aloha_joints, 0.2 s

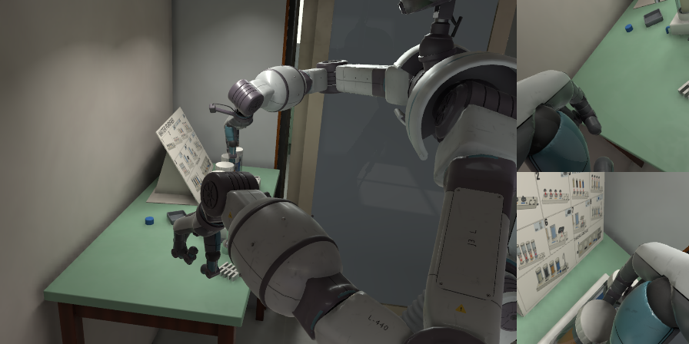R joints 101 60 -89 120 53 -109 128, 628 -342 202, 2 1 -100, 32 -95 0, 33, tips 21 21 153, 21 94 155, 9 56 79. L joints 36 60 -24 129 55 -67 15, 561 250 134, 0 0 -100, -85 53 0, 18, tips 24 -31 133, 25 -86 136, 9 -54 93. Torso joints 497. Base. Camera 315 1028 663, 15 -93 -34, -98 -18 6
[0.629, 1.054, -0.417, 2.250, 0.953, -1.169, 0.259, 0.15, 0.024, -0.031, 0.133, 0.025, -0.086, 0.136, 0.009, -0.054, 0.093, 1.762, 1.045, -1.554, 2.100, 0.927, -1.908, 2.239, 0.28, 0.021, 0.021, 0.153, 0.021, 0.094, 0.155, 0.009, 0.056, 0.079, 0.497, 0.000, 0.000, 0.000]

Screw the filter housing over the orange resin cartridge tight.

[0.629, 1.054, -0.417, 2.250, 0.953, -1.169, 0.258, 0.15, 0.024, -0.031, 0.133, 0.025, -0.085, 0.135, 0.009, -0.054, 0.093, 1.765, 1.042, -1.556, 2.098, 0.922, -1.907, 2.221, 0.28, 0.022, 0.020, 0.153, 0.021, 0.095, 0.155, 0.009, 0.055, 0.080, 0.497, 0.000, 0.000, 0.000]
